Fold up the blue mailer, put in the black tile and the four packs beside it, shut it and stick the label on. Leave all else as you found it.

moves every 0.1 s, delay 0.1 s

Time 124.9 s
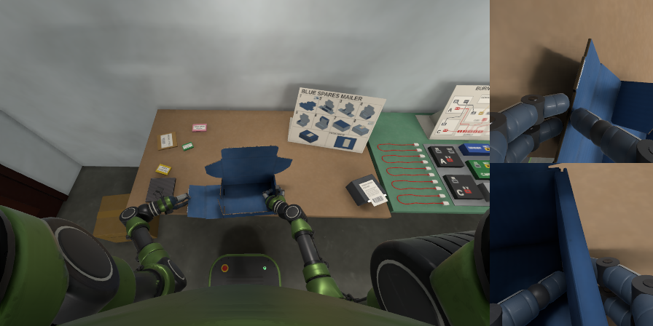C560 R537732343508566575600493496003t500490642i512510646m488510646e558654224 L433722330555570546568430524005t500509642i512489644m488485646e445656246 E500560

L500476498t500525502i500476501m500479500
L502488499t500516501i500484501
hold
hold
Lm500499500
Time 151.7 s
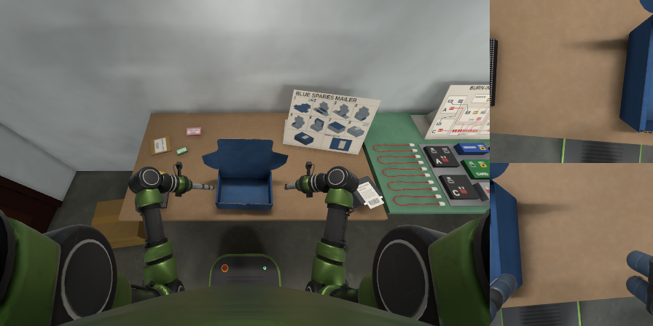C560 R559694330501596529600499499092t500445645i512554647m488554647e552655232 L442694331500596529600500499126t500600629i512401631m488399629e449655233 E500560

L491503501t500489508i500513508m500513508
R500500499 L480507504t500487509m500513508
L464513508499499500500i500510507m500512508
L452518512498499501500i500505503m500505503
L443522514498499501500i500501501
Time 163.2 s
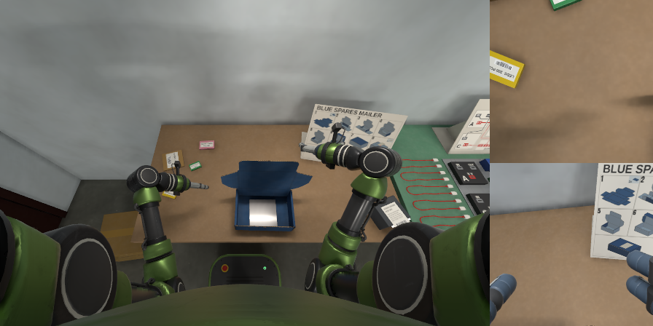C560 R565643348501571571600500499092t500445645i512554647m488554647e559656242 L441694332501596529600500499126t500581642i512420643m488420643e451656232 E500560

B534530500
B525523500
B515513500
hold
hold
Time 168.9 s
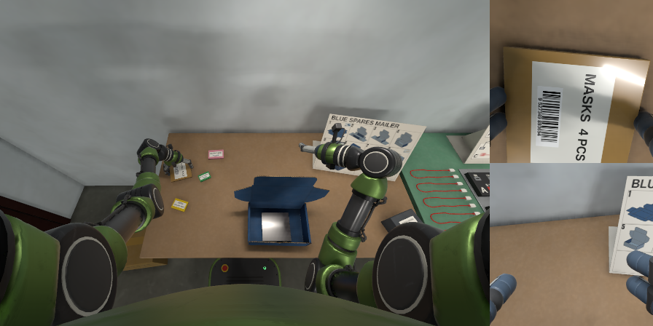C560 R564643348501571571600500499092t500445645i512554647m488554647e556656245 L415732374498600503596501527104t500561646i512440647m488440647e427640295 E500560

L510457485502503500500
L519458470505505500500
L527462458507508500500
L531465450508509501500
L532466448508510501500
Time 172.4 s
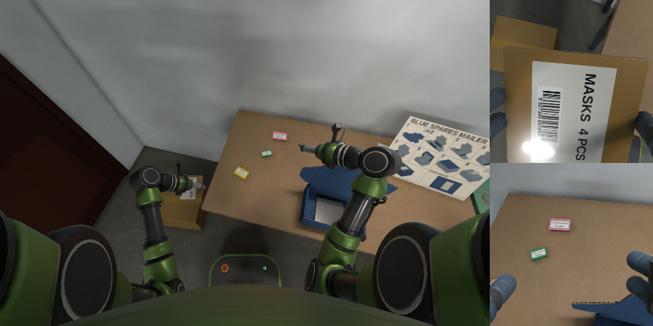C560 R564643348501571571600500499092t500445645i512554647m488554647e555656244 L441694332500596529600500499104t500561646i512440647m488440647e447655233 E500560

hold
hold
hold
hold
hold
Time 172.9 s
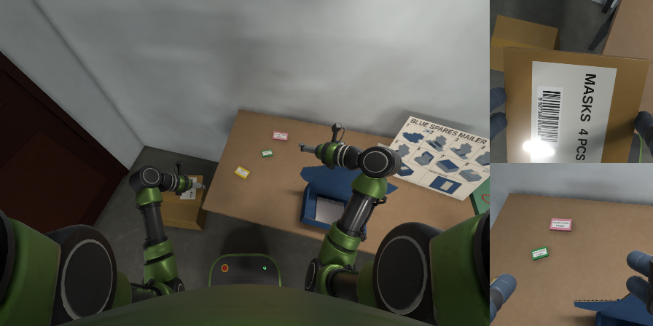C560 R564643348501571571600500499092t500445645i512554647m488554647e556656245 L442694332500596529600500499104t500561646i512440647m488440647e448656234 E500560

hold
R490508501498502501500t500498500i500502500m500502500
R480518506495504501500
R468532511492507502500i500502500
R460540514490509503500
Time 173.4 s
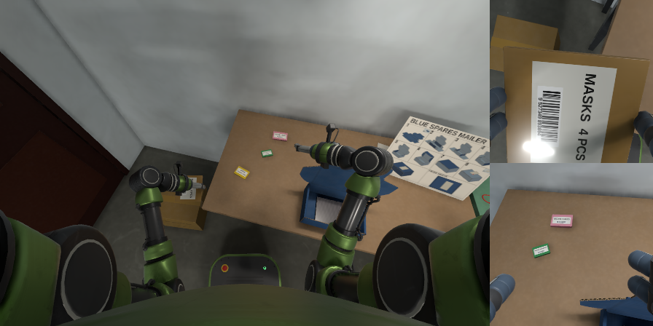C560 R560647350502573568600501496095t500443645i512555647m488555647e555656245 L442694332500596529600500499104t500561646i512440647m488440647e448656234 E500560

R455546515489510503500
R453548515489510503500
R453549515489510503500
R453550514489511503500
R453550514490511503500
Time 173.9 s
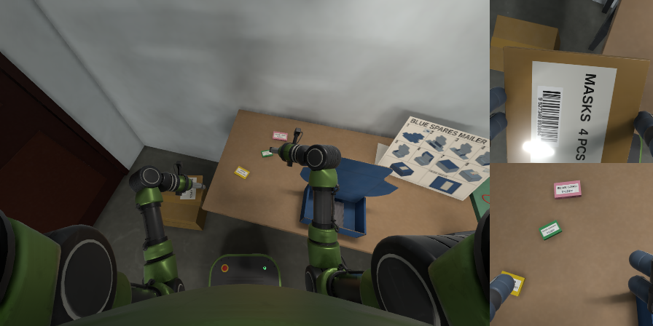C560 R541668357509584553598503480095t500443645i512556647m488555647e556656244 L442694332500596529600500499104t500561646i512440647m488440647e448656234 E500560

R452550514490511503500
R452549515490511503500
R451549515490511503500
R451548515491511503500
R451548514491511504500
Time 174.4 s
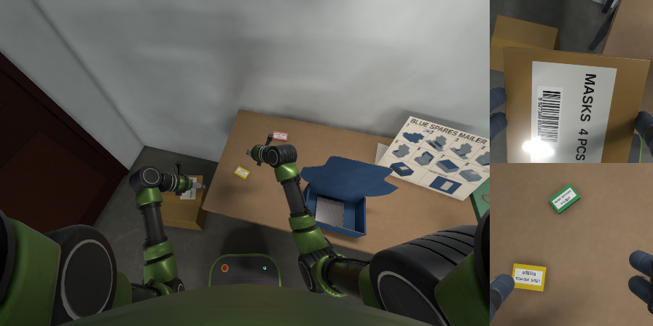C560 R520691363513592537593502463095t500443645i512556647m488555647e553656253 L442694332500596529600500499104t500561646i512440647m488440647e448656234 E500560

R452547513491511504500
R454546512491511503500
R461539510493509502500
R470529507494507502500
R483516504
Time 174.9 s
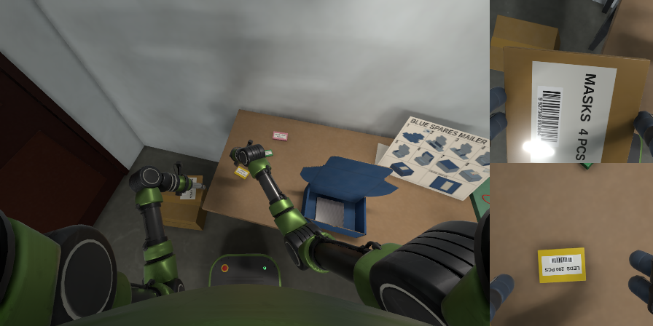C560 R500711369515596522586499448095t500443645i512556647m488555647e545652268 L442694332500596529600500499104t500561646i512440647m488440647e449655234 E500560

R493506501499502501500
hold
hold
hold
hold
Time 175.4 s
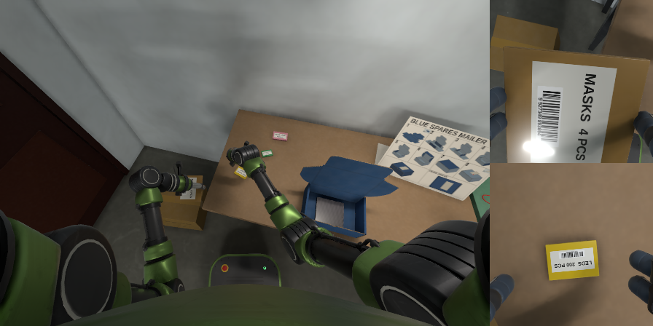C560 R497714369515597520584498446095t500443645i512556647m488555647e542651272 L442694332500596529600500499104t500561646i512440647m488440647e449655234 E500560

hold
hold
R501499500
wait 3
R502510500496500503500
R502521500492500505500
R503532501488500507500
R503537502487500508500
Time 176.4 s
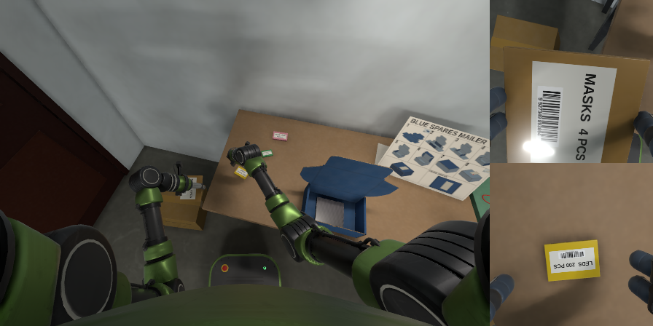C560 R497717370512598516584498446095t500443645i512556647m488555647e542650274 L442694332500596529600500499104t500561646i512440647m488440647e449655234 E500560

R503534502490500507500
R502527500494500505500
R501521499
R501518498
R501512499
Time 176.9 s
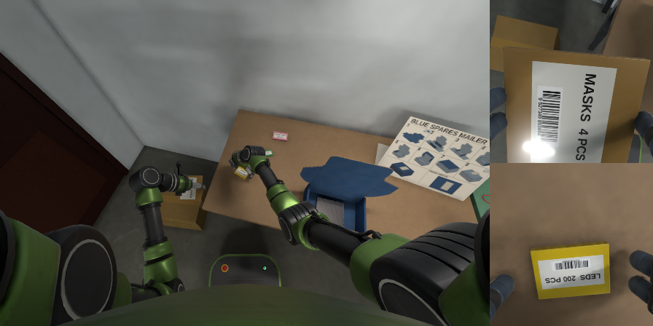C560 R498731370503600502584498446095t500443645i512556647m488555647e541646283 L442694331500596529600500499104t500561646i512440647m488440647e449655233 E500560

hold
hold
Rt500505500i500496500m500496500
Rt500513500i500488500m500488500
Ri500488500
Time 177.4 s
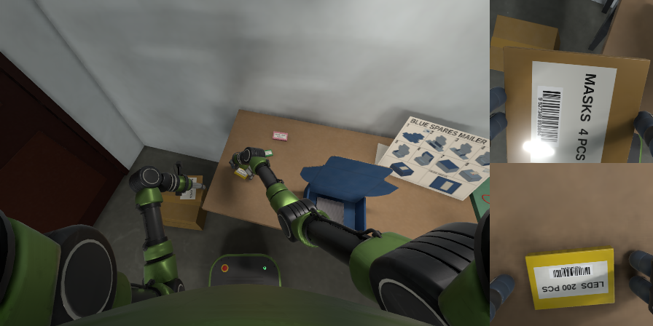C560 R498734371503600502584499446095t500443645i512555647m488556647e540646285 L442694332500596529600500499104t500561646i512440647m488440647e449655234 E500560

Rt500513500i500488500m500487500
Rt500512500i500489500m500488500
Rt500506500i500495500m500489500
Rt500500501i500501500m500495500
Rt500501500i500499500m500500501
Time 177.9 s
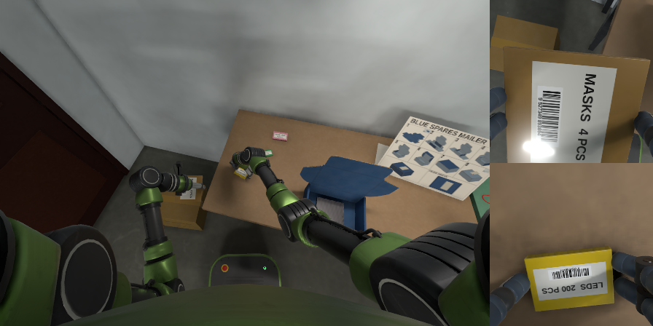C560 R498734371503600503584499446067t500457645i512541647m488542646e540646285 L442694332500596529600500499104t500561646i512440647m488440647e449655234 E500560

Rt500506500i500495500m500497500
Rt500511499i500491499m500493500
R500499497t500514498i500489499m500490499
R501487497
R502472497500499500500t500513498i500488498m500489499
R509456497503497499500i500488499
R519447494505495499500
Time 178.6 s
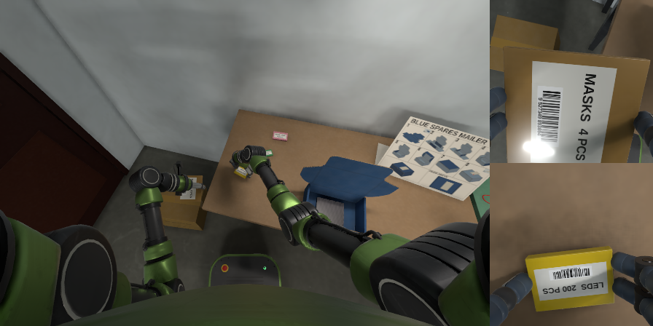C560 R498728370503600503585499447064t500459645i512540647m488541646e541647282 L442694331500596529600500499104t500561646i512440647m488440647e449655234 E500560

R532444490509493498500
R543444486512490498500
R549445484513489497500
R551445483514489497500
R550445483514489496500
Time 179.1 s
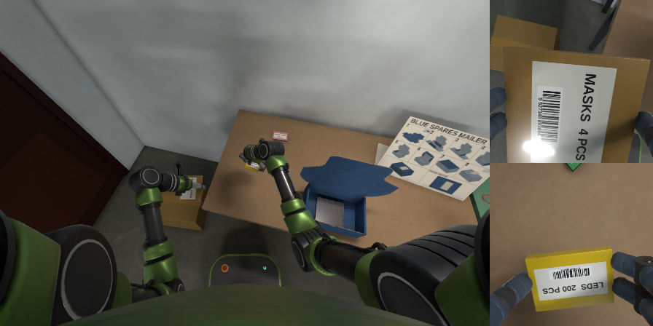C560 R514704366504598519591504459064t500459645i512540647m488541646e549653266 L442694332500596529600500499104t500561646i512440647m488440647e449655234 E500560

R550445482514489496500
R549444482514489495500
R549444482514490495500
R549444482515490496500
R549444482515490496500
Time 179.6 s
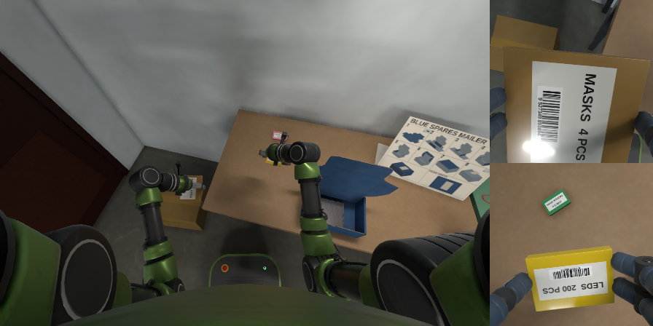C560 R535679359505591541597506475064t500459645i512540647m488541646e555656250 L442694332500596529600500499104t500561646i512440647m488440647e449656234 E500560

R548443482515489496500
R548443482515490495500
R548444481516490495500
R546447481515491495500
R539455483513492495500
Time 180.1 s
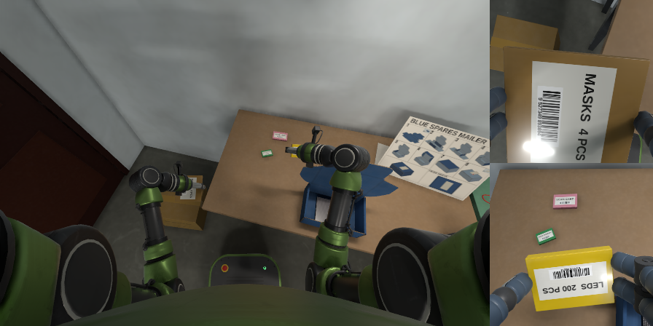C560 R556654351502578562600504492064t500459645i512540647m488541646e555656244 L442694332500596529600500499104t500561646i512440647m488440647e448656234 E500560

R530465487510494496500
R518479492506497497500
R509490496
hold
hold
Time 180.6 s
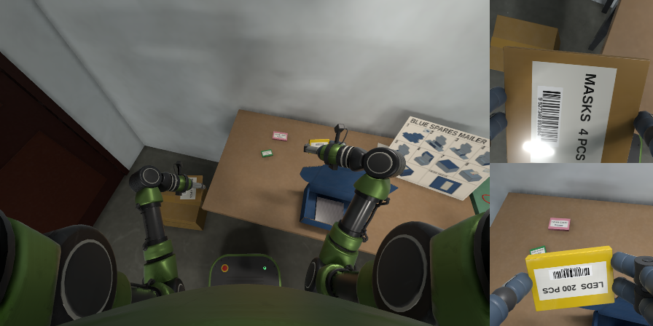C560 R566642347501571571600500499064t500459645i512540647m488541646e556656245 L442694332500596529600500499104t500561646i512440647m488440647e448656234 E500560

hold
hold
hold
R499500498
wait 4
B499494497
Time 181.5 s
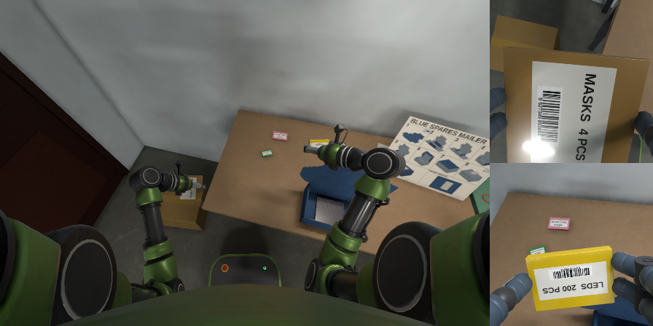C560 R566643347501571571600500499064t500459645i512540647m488541646e556656245 L442694332500596529600500499104t500561646i512440647m488440647e448656234 E500560

B497485492
B495473486
B494463481
B492453477
B490446473
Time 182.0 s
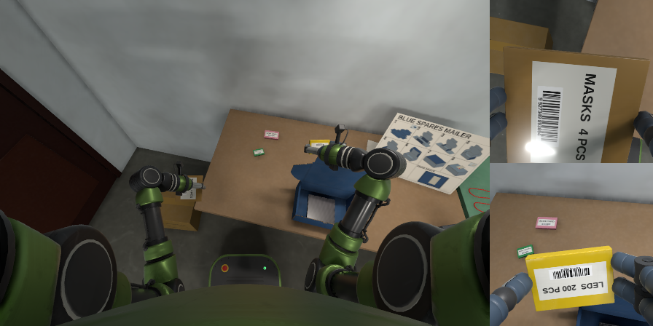C560 R567642347501571571600499499064t500459645i512540647m488541646e558656245 L444694332501596529600500499104t500561646i512440647m488440647e451655234 E500560

B489441470
B489438468
B488437468
B488438468
R500499498 B489441470
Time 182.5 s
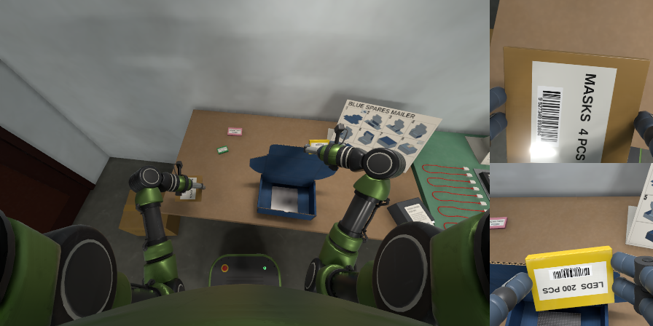C560 R566643347501571571600500499064t500459645i512540647m488541646e556656245 L442694332500596529600500499104t500561646i512440647m488440647e448655234 E500560

B490446472
B491453476
B493461480
B496471485
B497482491
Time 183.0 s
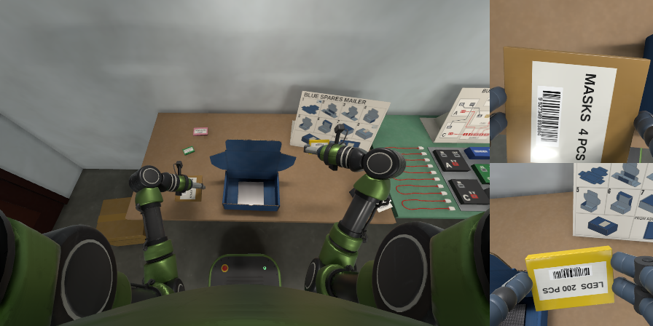C560 R565643347500571571600500499064t500459645i512540647m488541646e554656245 L441694332500596529600501499104t500561646i512440647m488440647e446656234 E500560

hold
hold
hold
hold
hold
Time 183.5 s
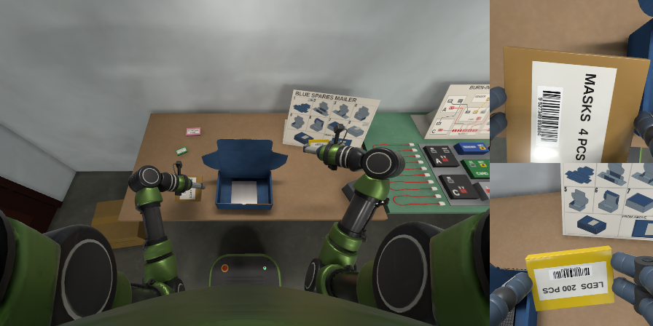C560 R566642347501571571600500499064t500459645i512540647m488541646e556656245 L442694332500596529600500499104t500561646i512440647m488440647e449656234 E500560

hold
hold
hold
hold
L501500499
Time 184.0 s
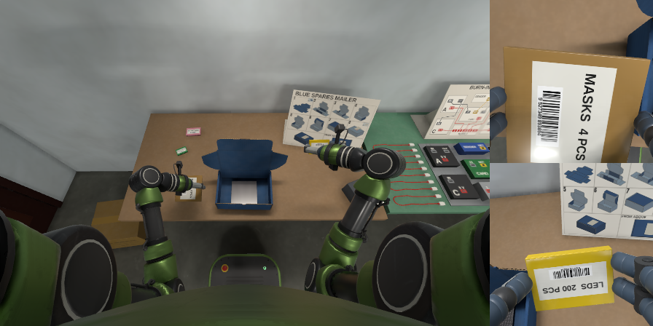C560 R566643347501571571600500499064t500459645i512540647m488541646e555656245 L442694332500596529600500499104t500561646i512440647m488440647e448656234 E500560

L511502501499500500500
L525505503498500500500
L542509506497500500500
L555512508496500500500
L563514509496500500500
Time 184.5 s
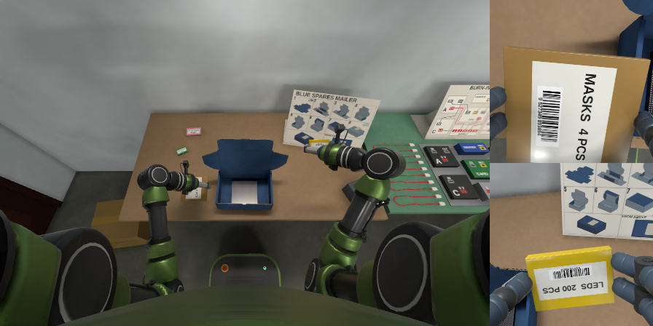C560 R566643347501571571600500499064t500459645i512540647m488541646e556656245 L450696333500596527600500499104t500561646i512440647m488440647e447656234 E500560

L566514509496501500500
L566514509496500499500
L566514508496500499500
L567514508496500499500
L565515508496500500500
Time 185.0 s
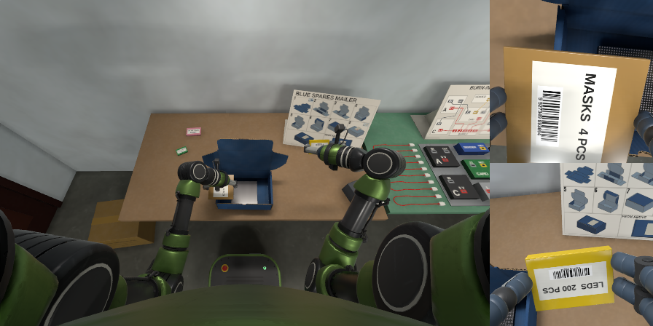C560 R566643347501571571600500499064t500459645i512540647m488541646e556656245 L478702337499598520600501499104t500561646i512440647m488440647e444656242 E500560

L554522507495500499500
L539530507493500499500
L521540506491500499500
L509545505491500499500
L502541503493500499500
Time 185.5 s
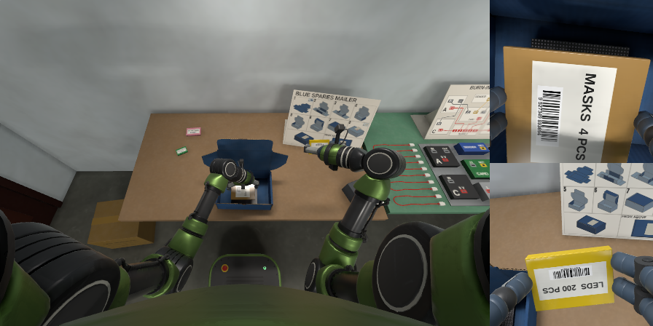C560 R566643347501571571600500499064t500459645i512540647m488541646e555656245 L499714340499599511600502499104t500561646i512440647m488440647e449656255 E500560

L499532501495500499500
L499523500
L499519499t500491501i500508501m500507501
L499512499t500497501i500503501m500502501
Lt500501500i500499500m500499500
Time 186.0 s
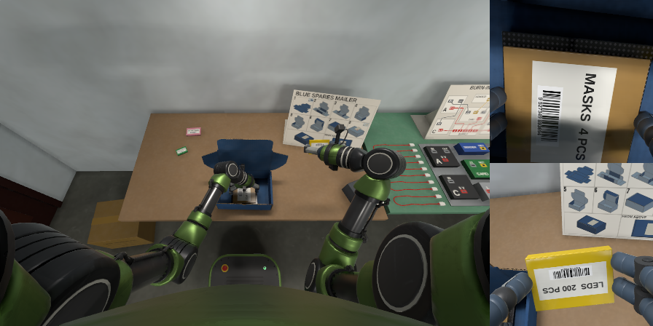C560 R566643347501571571600500499064t500459645i512540647m488541646e556656245 L500729341499600503600501499104t500561646i512440647m488440647e451655261 E500560

Lt500502500i500498500m500498500
Lt500503500i500497500m500497500
Lt500504500i500496500m500496500
Lt500509500i500492500m500492500
Lt500509500
Lt500508499
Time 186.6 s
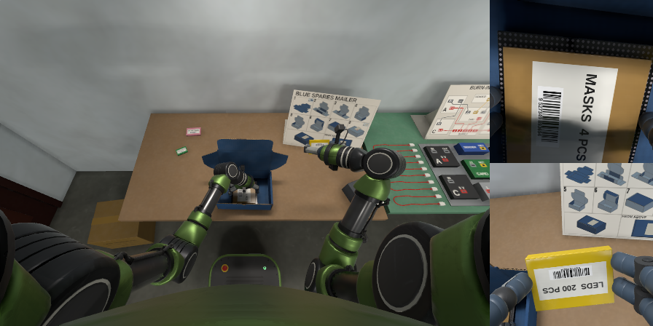C560 R566643347501571571600500499064t500459645i512540647m488541646e556656245 L500730341500600503600501499118t500568646i512433647m488433647e451655261 E500560

Lt500501500
Lt500498500
hold
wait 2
R490508498497500500500 L500488499501500500500
R480519498494500500500 L500475498503500500500
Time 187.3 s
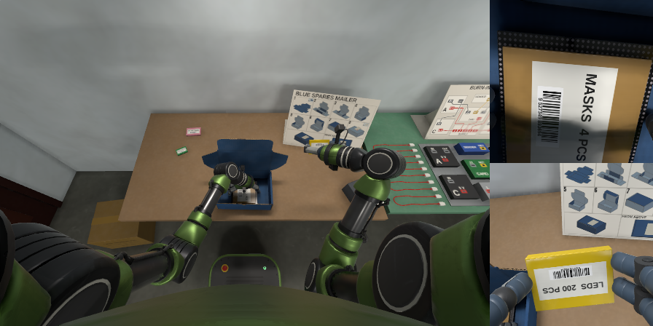C560 R566643347501571571600500499064t500459645i512540647m488541646e556656245 L500730341499600503600501499126t500572646i512429647m488429647e451655261 E500560

R466532497491500500500 L500457494506500500500
R457540496489500500500 L497447490509500500500
R451545494487499500500 L486447488511500500500
R450547494486499500500 L473454488510500500500
R450548494485499501500 L455467490507500500500
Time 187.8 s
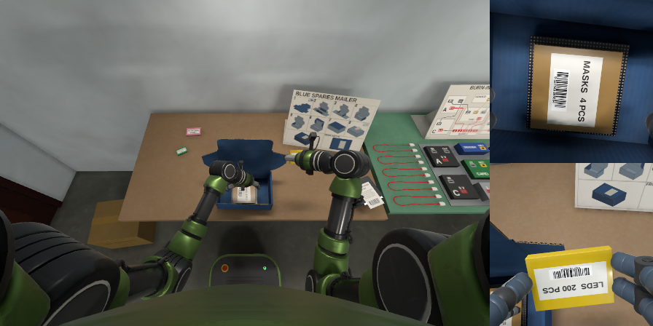C560 R550659346501581558600500499064t500459645i512540647m488541646e554656239 L498711338500599515600500499126t500572645i512429647m488429647e448656252 E500560

R450549494485500501500 L442477492505500500500
R450549495486500500500 L435484492504500500500
R449548494487500500500 L433485491504500500500
R449548493487500500500 L433485490504500500500
R449548493487500500500 L433485490504500501500
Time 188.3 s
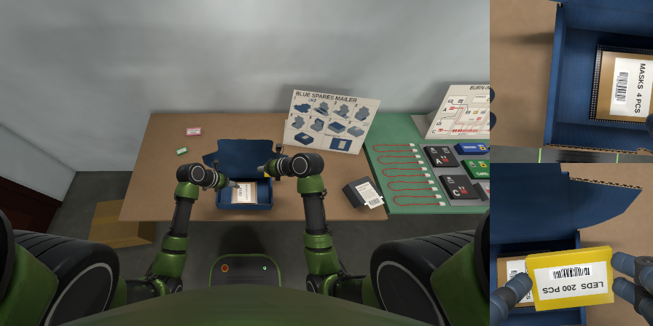C560 R527681343501592539600499499064t500459645i512540647m488541646e556656239 L472701335501597523600499499126t500572645i512429647m488429647e444656238 E500560

R450547493487500500500 L434486490504499501500
R450547494487500500500 L437486491504499501500
R454548495487500500500 L447489492
R460550496487500500500 L459491493502500501500
R475551499487500501500 L476495496
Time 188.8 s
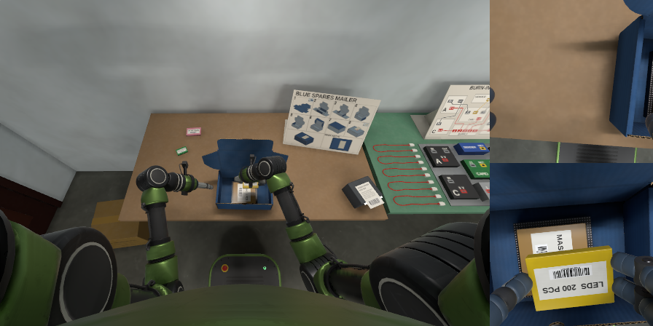C560 R506703341502598519600498499064t500459645i512540647m488541646e554656249 L445695332501596528600499500126t500572645i512429647m488429647e448655233 E500560

R488551502488500501500
R498544503491500501500 L498499499
R501534502494500501500
R501525501
R500520500t500509500i500491499m500492499
